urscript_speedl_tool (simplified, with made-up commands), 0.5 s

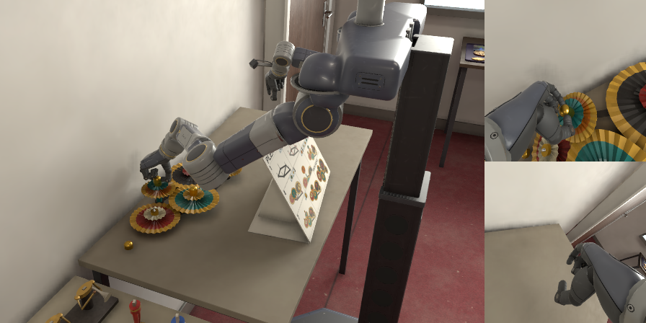R 112 734 1742, 0 100 -1, -16 1 99, 22, tips 17 21 106, 17 73 107, 7 43 74, -10 40 66, -21 39 60. L -275 854 1332, 1 100 0, 96 -1 -28, 11, tips 18 -28 106, 17 -65 108, 6 -44 68, -10 -40 61, -21 -40 55. Base. Camera 1735, 0 50 86, 100 0 0

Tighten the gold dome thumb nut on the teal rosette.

right: speedl(in_tool([0.000, 0.000, 0.000, 0.00, 0.00, 0.00]), a=5)
right: rq_move(196)
right: set_thumb([0.000, 0.000, 0.000])
right: set_index([0.000, 0.000, 0.000])
right: set_middle([0.000, 0.000, 0.000])
right: set_ring([0.000, 0.000, 0.000])
right: set_little([0.000, 0.000, 0.000])
left: speedl(in_tool([0.002, -0.003, 0.000, 0.00, -0.01, 1.42]), a=5)
left: rq_move(255)
left: set_thumb([0.000, 0.000, 0.000])
left: set_index([0.000, 0.000, 0.000])
left: set_middle([0.000, 0.000, -0.009])
left: set_ring([0.000, -0.002, -0.006])
left: set_little([-0.001, -0.002, -0.005])
set_base([0.000, 0.000, 0.000])
